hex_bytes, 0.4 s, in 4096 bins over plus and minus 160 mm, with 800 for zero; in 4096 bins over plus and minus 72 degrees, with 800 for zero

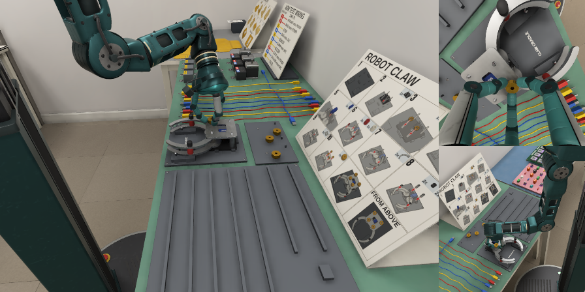R -31 379 667, 0 100 0, -43 0 90, 20, tips 0 -18 151, 16 9 152, -17 10 151. Base. Camera 446, -1 58 81, 100 2 0

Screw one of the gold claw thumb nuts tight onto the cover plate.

80980B8027FF80135FD3F8007DE8068298107F97E4816805800800800
